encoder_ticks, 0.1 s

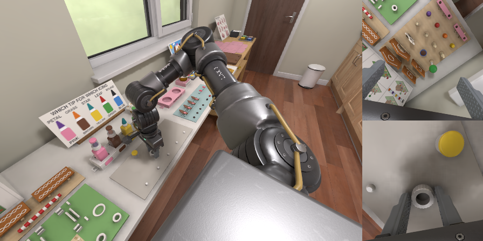R joints 108 42 -126 122 -63 -2 -97, 438 -303 16, 1 0 -100, 99 -14 1, 38. L joints 156 37 -132 115 -75 46 -159, 421 321 332, 0 0 -100, -72 69 1, 110. Torso joints 676. Base. Camera 101 -67 553, 45 -59 -67, -79 -61 0
3271,2529,616,3437,1329,2030,950,38,3824,2470,543,3358,1196,2572,239,110,676,0,0,2048

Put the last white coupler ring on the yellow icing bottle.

3272,2528,616,3437,1329,2030,950,26,3824,2470,543,3358,1196,2572,239,110,676,0,0,2048
